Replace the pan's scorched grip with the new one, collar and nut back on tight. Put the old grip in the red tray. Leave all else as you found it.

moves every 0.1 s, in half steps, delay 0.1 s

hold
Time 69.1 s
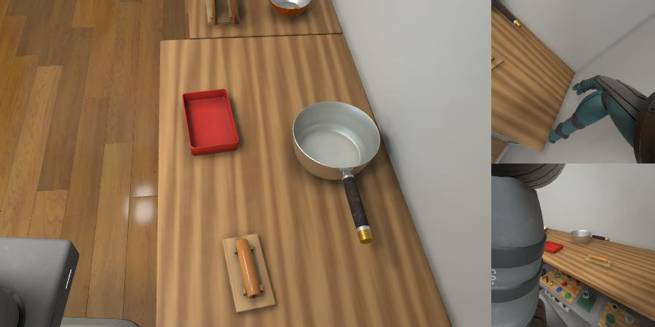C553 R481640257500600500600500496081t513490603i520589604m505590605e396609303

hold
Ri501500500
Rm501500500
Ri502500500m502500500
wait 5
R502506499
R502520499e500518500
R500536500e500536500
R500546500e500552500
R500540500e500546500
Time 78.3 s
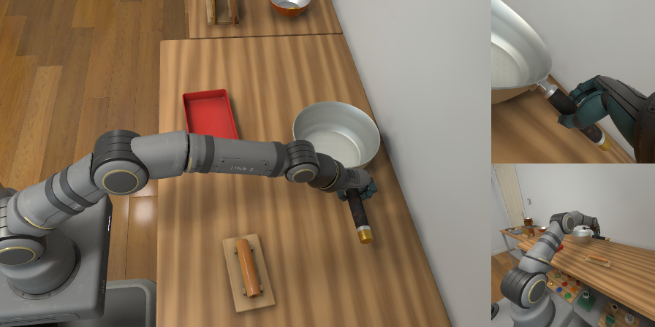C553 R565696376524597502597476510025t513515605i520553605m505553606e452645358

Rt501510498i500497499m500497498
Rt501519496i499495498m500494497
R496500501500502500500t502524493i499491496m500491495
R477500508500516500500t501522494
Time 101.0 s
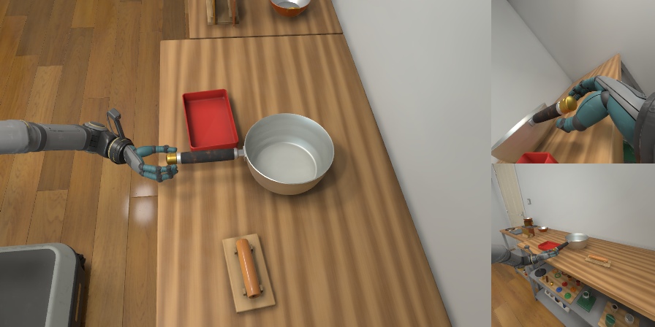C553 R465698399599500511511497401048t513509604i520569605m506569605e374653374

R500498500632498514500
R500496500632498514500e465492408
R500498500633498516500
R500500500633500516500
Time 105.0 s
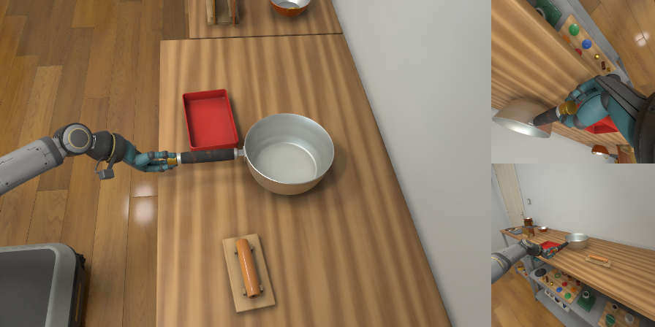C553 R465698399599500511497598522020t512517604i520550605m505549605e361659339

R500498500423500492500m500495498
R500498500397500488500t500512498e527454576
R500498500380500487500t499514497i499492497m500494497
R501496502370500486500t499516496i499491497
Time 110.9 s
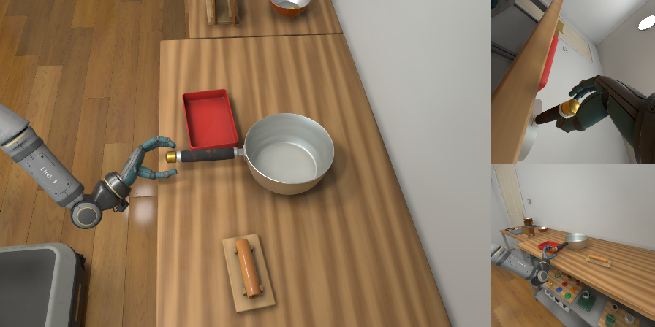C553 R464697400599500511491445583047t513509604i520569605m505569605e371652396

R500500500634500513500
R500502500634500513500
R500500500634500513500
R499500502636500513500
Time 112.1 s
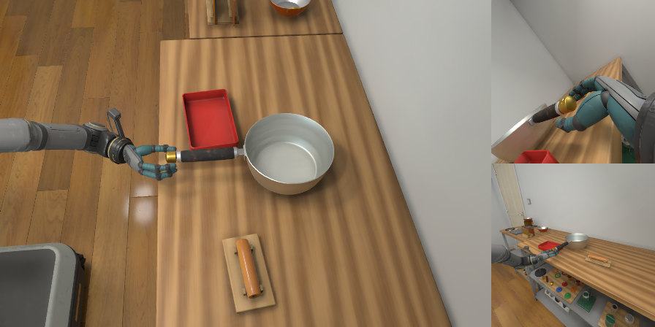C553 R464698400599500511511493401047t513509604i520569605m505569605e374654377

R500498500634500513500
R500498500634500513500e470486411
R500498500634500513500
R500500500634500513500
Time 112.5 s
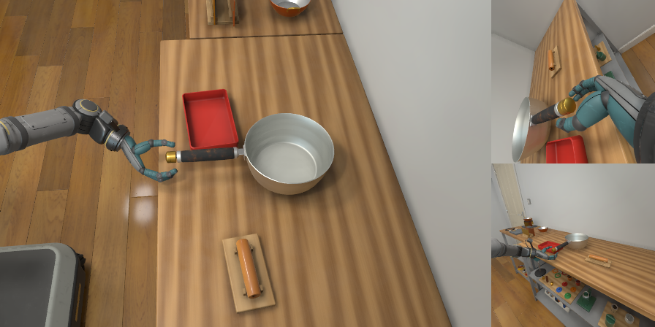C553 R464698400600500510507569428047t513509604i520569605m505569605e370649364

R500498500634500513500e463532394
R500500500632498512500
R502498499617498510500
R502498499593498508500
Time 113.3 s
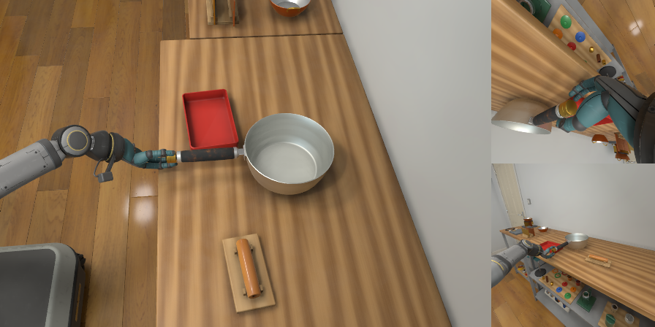C553 R464697400600500510497594534047t513509604i520569605m505569605e361661337

hold
Rt500503500i500497500m500498500
Rt500505500i500495500m500495500
Rt500505500i500495500
Rt500505500i500495500m500495500
Rt500504500i500495500m500495500
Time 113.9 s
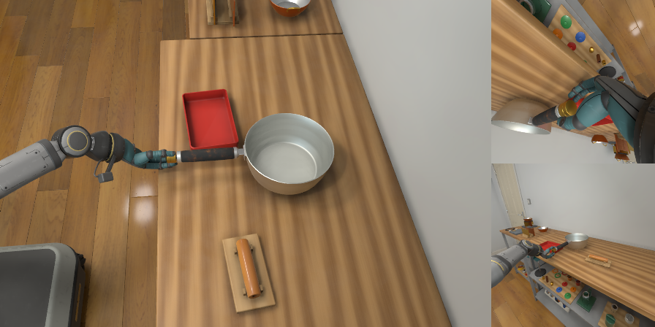C553 R464697400599500510497594534040t513513604i520565605m505565605e361661337

Rt500504500i500495500m500495500
Rt500504500i500495500m500495500
Rt500499500i500495500m500495500
Ri500495500m500495500
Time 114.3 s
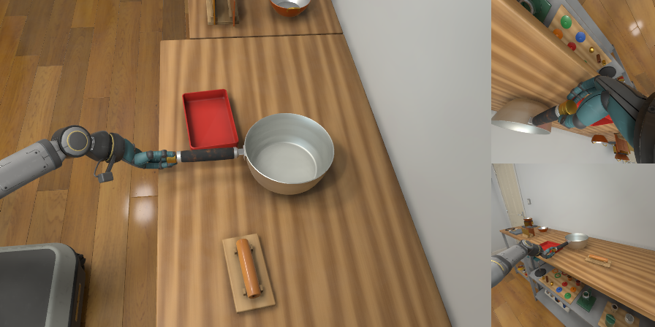C553 R464697400599500510497594534031t513516604i520559605m505560605e361661337

Rt500498500i500495500m500495500
Ri500495500m500495500
Ri500495500m500495500
Ri500495500m500495500
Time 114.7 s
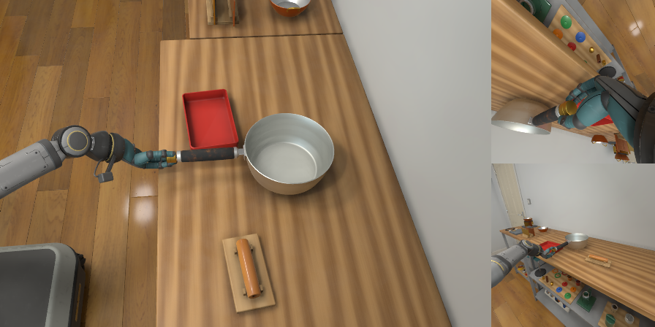C553 R464698400599500510497594534026t513515604i520553605m505554605e361661337

Ri500495500m500495500
Rt500505499i500498499m500499499
Rt501512498i499496498m500497498
Rt501517497i499494497m500495497
Rt501517497i498492497m499493497
R500500500498500501500t501517497i498491497m499492497
R500500500487500499500t501514497
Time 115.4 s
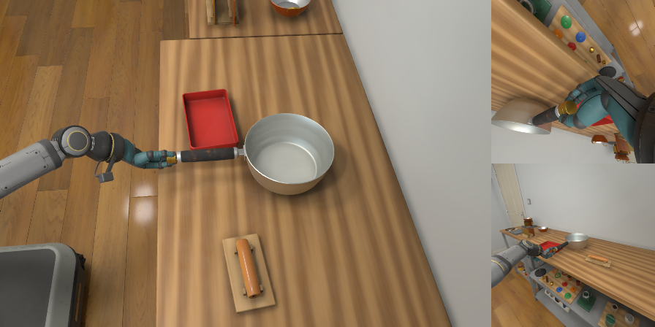C553 R464697400599500510497594534020t512518604i520551605m506550605e361661337

R500500500472500497500t502511498i499492498m500494498
R500500500447500496500t502512498i499493498e516470535
R500500500424500494500
R500500500398500490500t499512498
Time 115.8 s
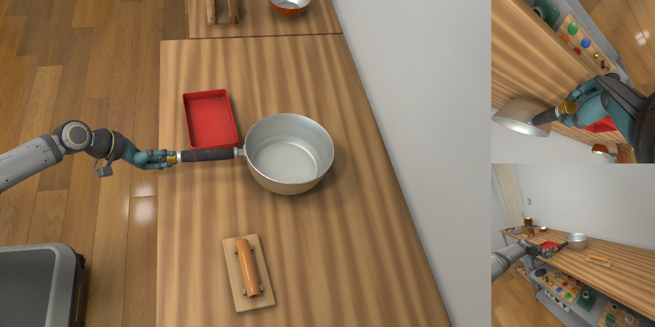C553 R464698400599500510498598520020t514517605i520550606m505549605e362658340

R500498500381500489500t499514497i499492497
R500496500370500486500t499516496i499491497m500494497e535464605
R500496500366502487500t499518496
R500496500364502487500
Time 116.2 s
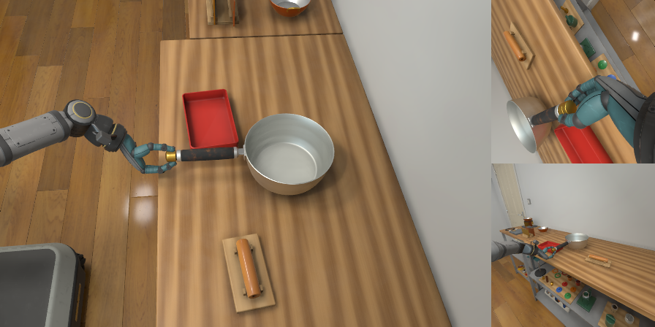C553 R464698400599500511505589455020t514517605i520550605m505549605e367650355

R501496502364502487500
R501498502364500487500m499493497e531524583
R501500502364500487500
R500500500364500487500
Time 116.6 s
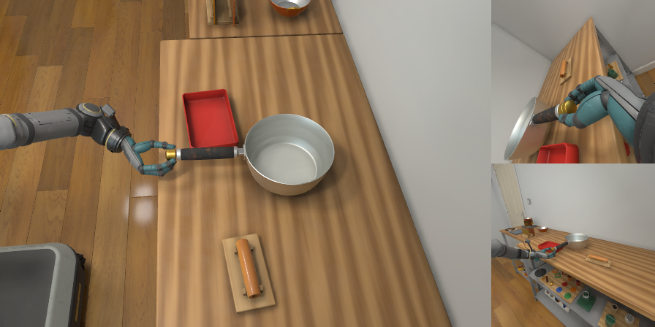C553 R464697400599500510510527404020t513517605i520550605m505549605e372650372

R501502502363500485500
R501502502364500487500
R501504502364500487500
R502504499364500487500
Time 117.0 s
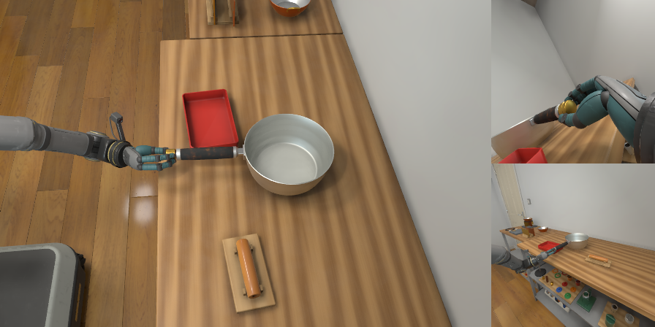C553 R464697401599500510509447415020t513517605i520550605m505549605e375656382

R501504498364500487500
R503504497364500487500
R503504497364500487500
R503506497364500487500
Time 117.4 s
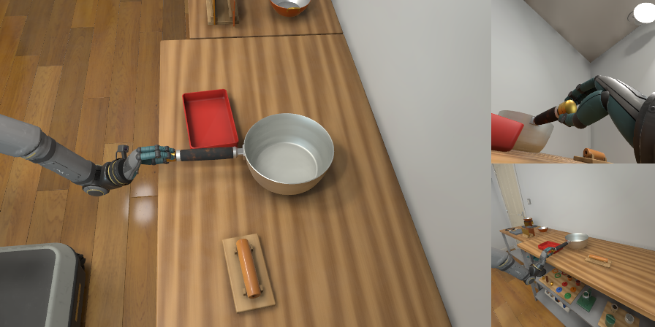C553 R463697401599500510502402481019t513518605i520550606m505549605e375658388

R501506498364500487500
R501504498364502487500
R503502495362502488500
R503502495364502489500
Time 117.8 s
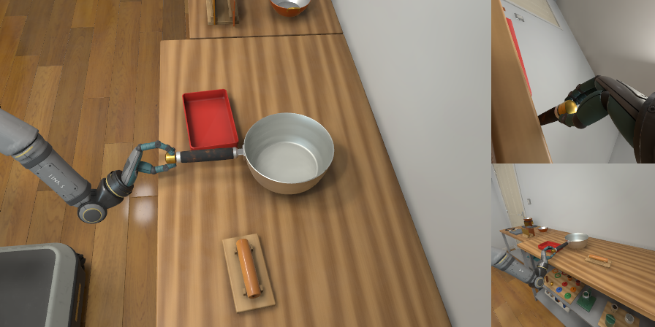C553 R463697401599499511493420559019t513518605i520550606m505549605e373655394

R503502495364500489500
R501502496364500489500
R501500496364500487500
R501498496366500487500
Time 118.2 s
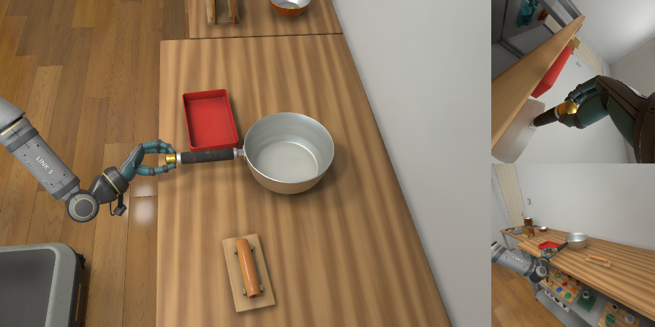C553 R464698401599500510490490599019t513518605i520550606m505549605e368649402

R501498496366500487500
R499498498366502487500e438500583
R499498498366502487500
R498498499366502489500
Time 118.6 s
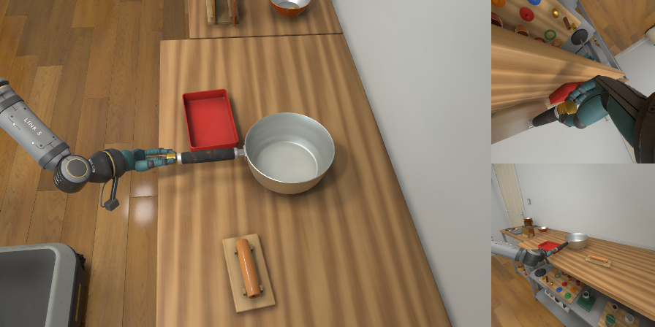C553 R464698400599500511492567574020t513518605i520550606m505549605e358645414

R498496499370502487500e443552588
R498496501389500489500
R499498502414500490500
R500498500451502495500
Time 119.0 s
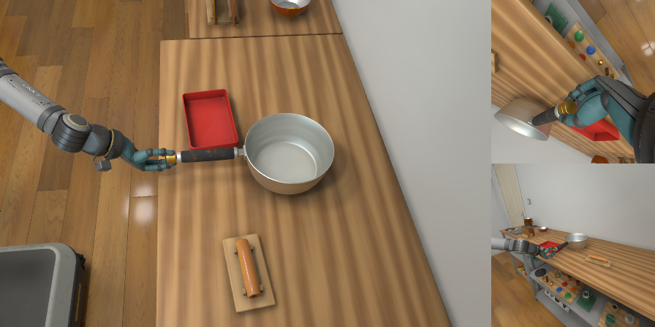C553 R464697400599500511499600505019t513518605i520551606m505549605e348653429

R499500498477502498500
hold
Ri498490496m500493497
hold
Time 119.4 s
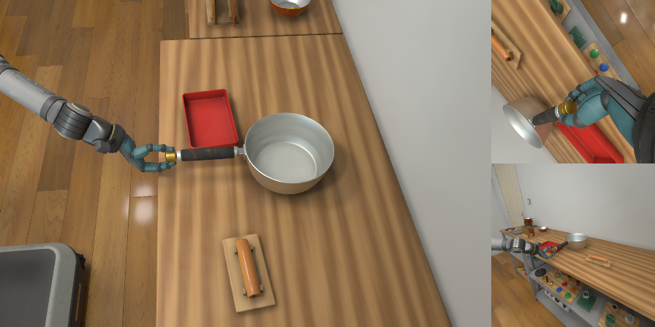C553 R464697400599500510502598482019t513518605i520551606m505549605e345657432

Rt500513497i498492497m500495498
R499500498502500499500t500504499i500497499m500498499
R499500498504500499500t500499500i500501500m499500500
R499498498506500500500t500499500i500501500m500501500
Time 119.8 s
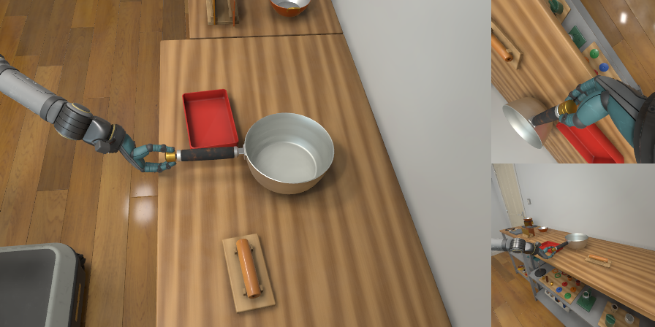C553 R464697400599500510502598483020t513518605i520551606m505550606e345657432

R499498498511500501500t500498500i500502500m500502500
R501498498519500503500t500498500i500502500
R501500498534500503500t500495500i500506500m500506499
R501500498553500504500t500491500i500513500m500516499e519470470
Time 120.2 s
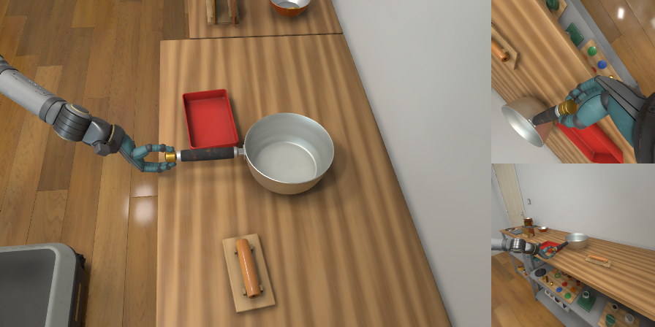C553 R463697400599500510501599489025t512516605i520554606m505553606e346655431

R500502500572500507500t500491500i500514500m500518499
R500500500598500509500t500495500m500511500
R500498500617500512500t501500500e549456422
R501496498630500513500t500502500
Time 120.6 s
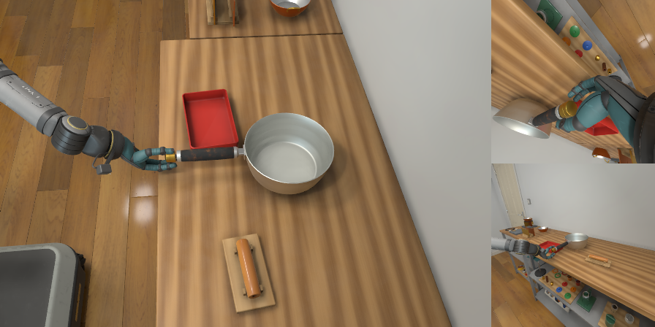C553 R463698400600500510497596528049t512507605i520568606m505569605e350649424

R501498498634498511500
R500498500634498511500t500501500
R500498500634498511500e559516426
R500498500634498511500
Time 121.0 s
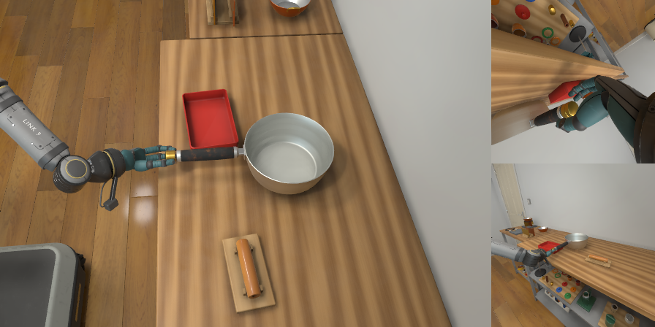C553 R464698400600500509492547588048t513509605i520569606m505570605e360645409

R499500498634500511500
R499500498634500511500
R499500498634500511500
R499500498634498511500
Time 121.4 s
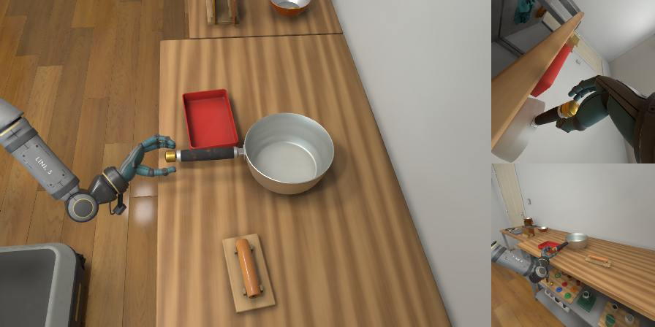C553 R464697401600500509491467594048t513509605i520569606m505570605e369650398

R499500498634500511500
R500500500632500512500
R501500502632500512500
R500500500632500512500
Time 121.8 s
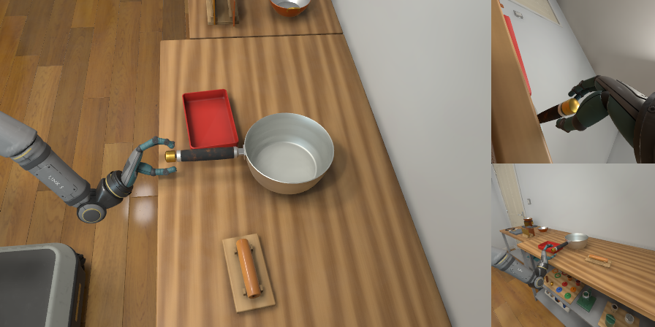C553 R464697400600500509497408540048t513509605i520569606m505570605e374656390

R500500500634500511500
R500500500634500511500
R501500502634500511500
R500500500632500512500
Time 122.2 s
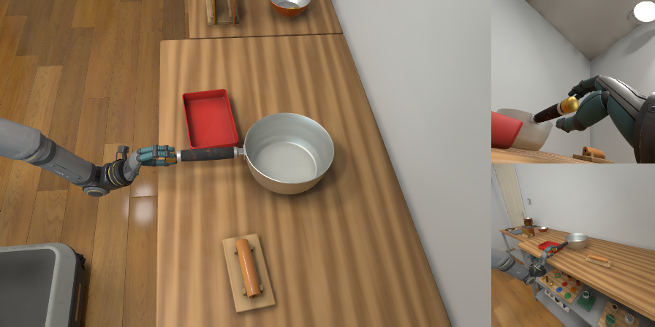C553 R464697400600500510504408461048t513509605i520569606m505570605e376658385

R500498500632500512500
R498498501632500512500
R499498502634500511500
R501498502634500511500
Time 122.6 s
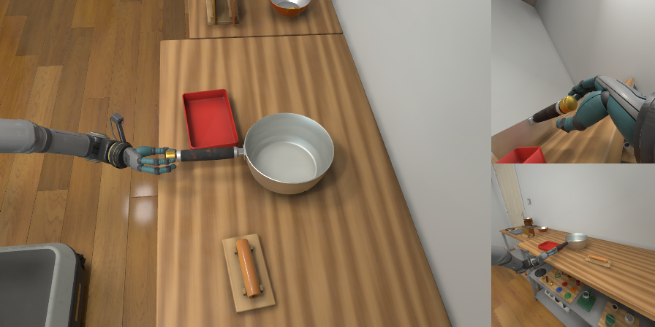C553 R464698400600500510509465407048t513509605i520569606m505570605e375655379

R501498502634500511500
R500498500632500512500
R500500500632498514500
R500498500632498512500e466496404
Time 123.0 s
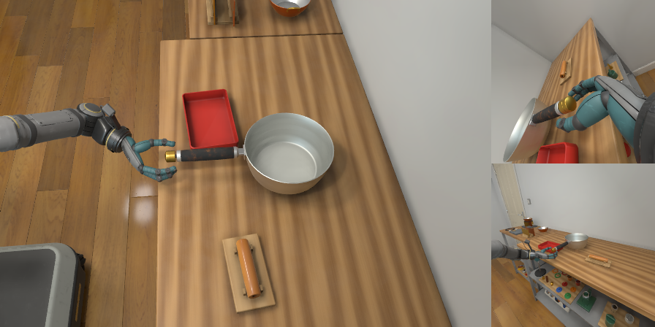C553 R464698401600500509508545411048t513509605i520569606m505570605e371650368

R500498500632500512500
R500500500632500512500
R500500500630498513500e465552395
R499498498617498510500
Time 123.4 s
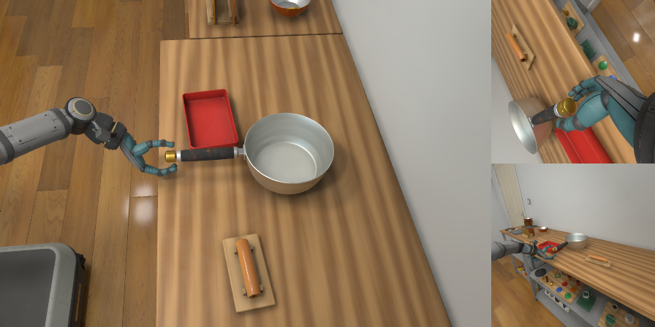C553 R464698401600500509503596472048t513509605i520569606m505570605e366651352

R501496498593498508500
R501498498557498505500
hold
R499502498506500500500
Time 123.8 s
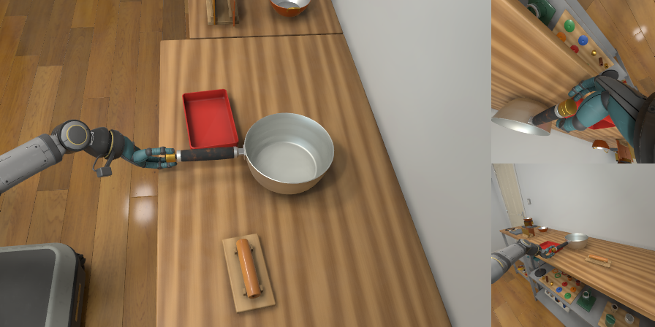C553 R464697401600500509497595531048t513509605i520569606m505570605e361661338

R500502500
hold
hold
Rt500503500i500497500m500497500
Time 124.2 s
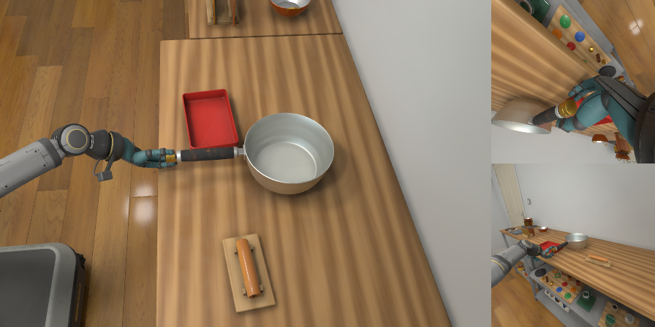C553 R464697401600500509497594534048t513509605i520569606m505570605e361661338

Rt500505500i500495500m500495500
Rt500505500
Rt500504500i500494500m500495500
Rt500504500i500493500m500495500
Rt500504500i500493500m500495500
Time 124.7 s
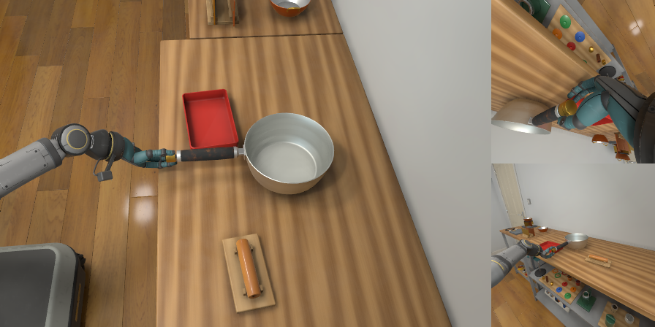C553 R464697401600500509497594534038t513514605i520564606m505565605e361661338

Rt500504500i500493500m500495500
Rt500501500i500493500m500495500
Rt500499500i500493500m500495500
Ri500493499m500495500
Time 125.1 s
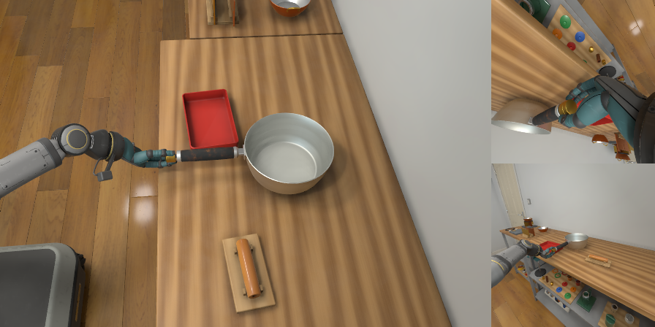C553 R464697401600500509497594534027t513517605i520555606m505558605e361661338

Ri499493499m500495500
Ri499498499m500495500
Rm500495500
Rm500495500
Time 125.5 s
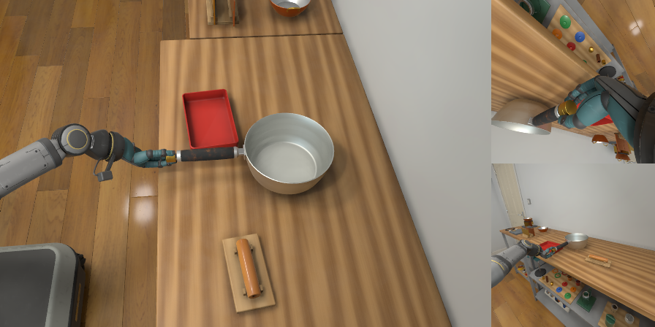C553 R464698401600500509497594534024t513515605i520551606m505552605e361661338

Rm500495500
Rt500508499i499496499m500498499
Rt501515497i499493498m500496497
Rm500496497
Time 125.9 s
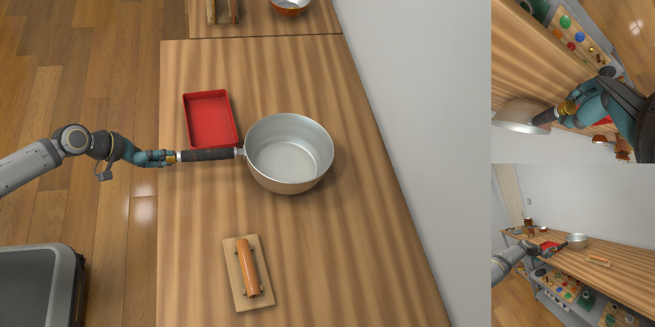C553 R464697401600500509497594534021t513516605i520551605m505549606e361661338

R500500500498500501500
R500500500487500499500i499492498m500495498
R500500500470500498500
R500500500447500494500
R500500500424500494500e521456554
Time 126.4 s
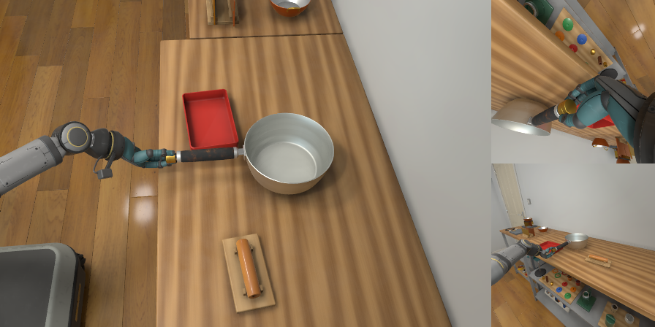C553 R464698401600500509497596528019t513518604i521551606m505549605e361660339

R500502500398500490500
R500500500379500489500t501514497i498491497
R500498500368500488500t501516497e535464605
R500496500364500487500t501517496i497490496m500495498
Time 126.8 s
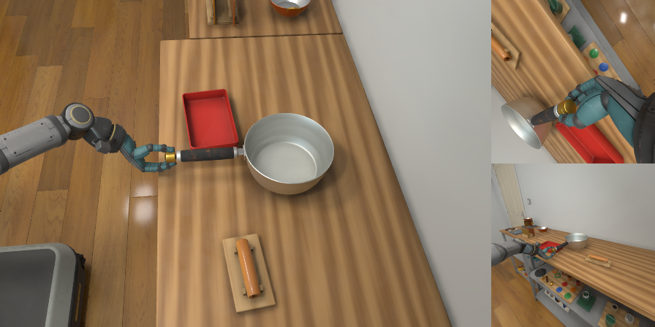C553 R464698401600500510503596473019t513518604i521551606m505548605e366651351

R500496500364502487500t501518496i497489496
R500496500362500488500
R500498500362500488500e529526585
R500498500362500488500
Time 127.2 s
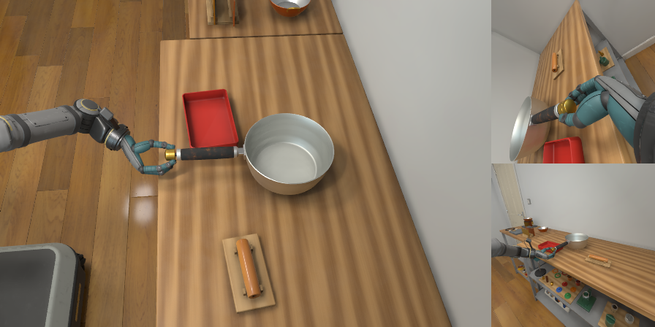C553 R464698401600500510509545411019t513518605i520551606m505548605e371649369

R499500502364500487500
R499500502364500487500
R500502500364500487500
R500502500364500487500
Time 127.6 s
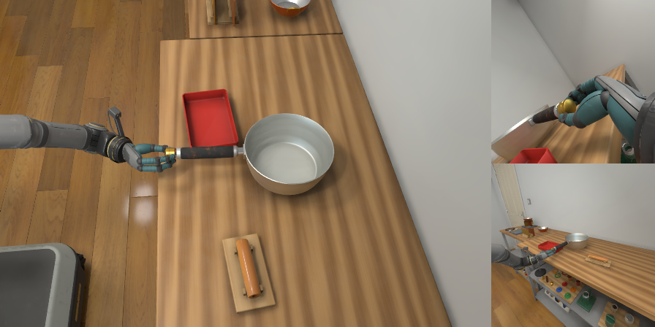C553 R463697401600500510509464407019t513518605i520551606m505548605e375655381

R501504498364500487500
R502504499364500489500
R501504498362500490500
R501504498362500490500
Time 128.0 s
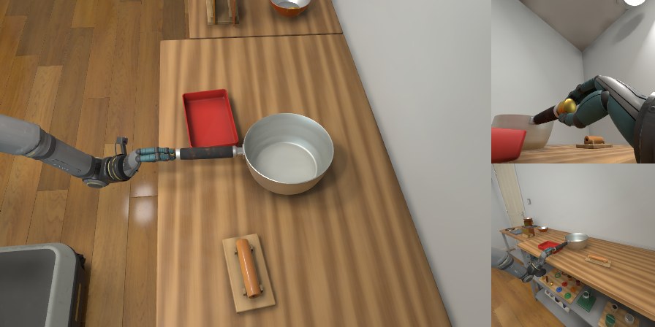C553 R463697401600500510503407464019t513518605i520551606m505548605e376658388

R503504495362500490500
R503504495364500489500
R503504495364502489500
R503504497362502490500
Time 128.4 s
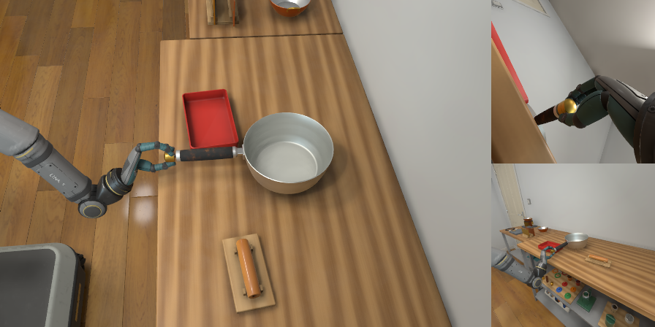C553 R463697401600500510495411545019t513518605i520551606m505548605e374656393

R503502497362502488500
R503502495362502490500
R502502493362502490500
R503500495362502490500
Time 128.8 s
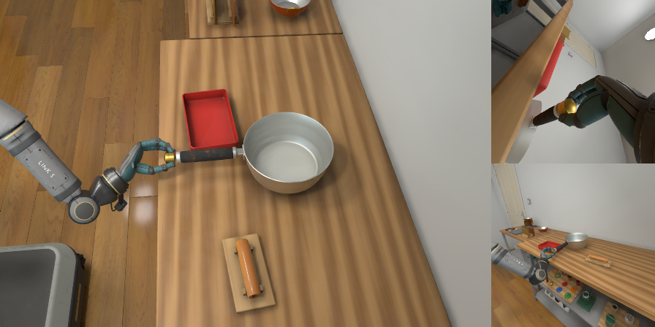C553 R463698402600499510491473596019t513518605i520551606m505548605e369650400

R501502496362500490500
R499500496368500488500e442488576
R499498496388502491500
R499498498413502492500
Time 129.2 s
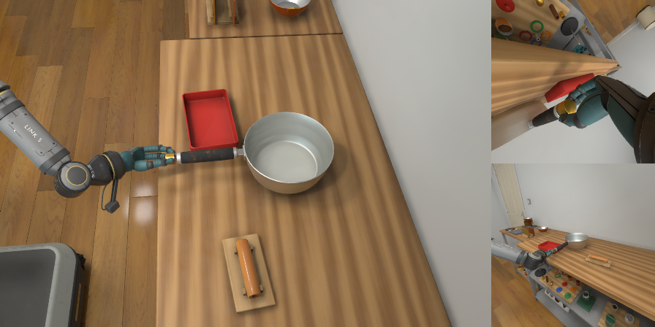C553 R463698401600500510492554584019t512518605i520551606m505548605e359645411

R495498497449502495500
R487500497
R482500496t501515497i499489496m500497499
R481500499t501512497i499490496m500498499
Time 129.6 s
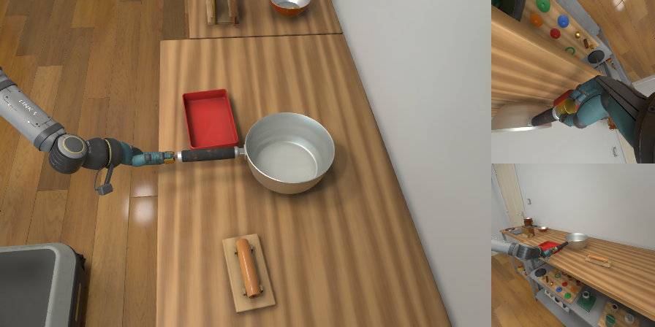C553 R462698401600500509495583556018t512518605i520551606m505548605e353645419

hold
Ri498491497
hold
hold
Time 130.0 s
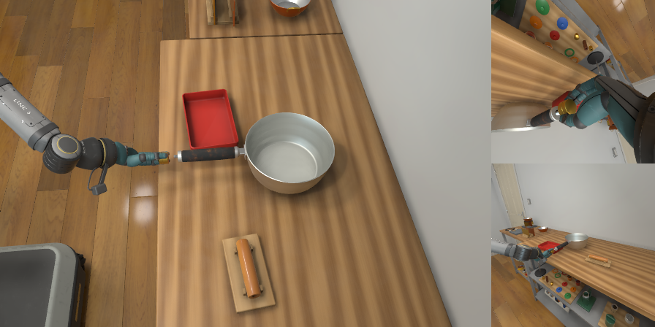C553 R460698401600500509495582556019t511518604i521550605m506549605e351644419

R499498498
R499498498502500501500
R499498498519500503500
R500500500540500504500t503512498
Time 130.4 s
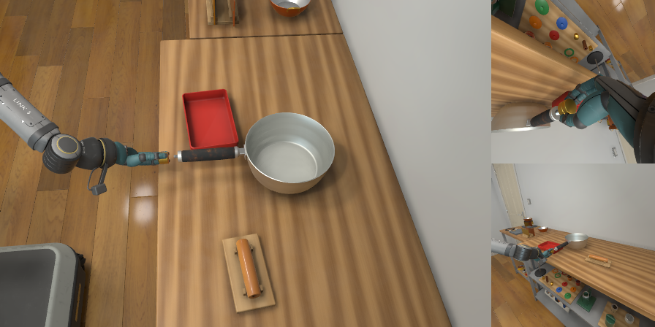C553 R460698401600500509495582557019t512518604i521551606m506549605e351644419

R499498498572500505500e534496458
R498498501596500509500
R498496499613498511500
R498494501617498510500t503514497i497489496m499496499
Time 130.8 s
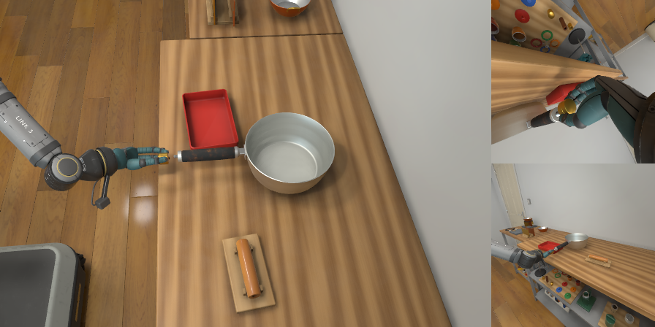C553 R459698401600500509492549587019t512518604i521551606m506549605e356643413

R499494498619498509500t503515497i497488496
R499496498617500510500t503517496i497487495m500495498
R499496496617500510500e543534453
R498496499617500510500
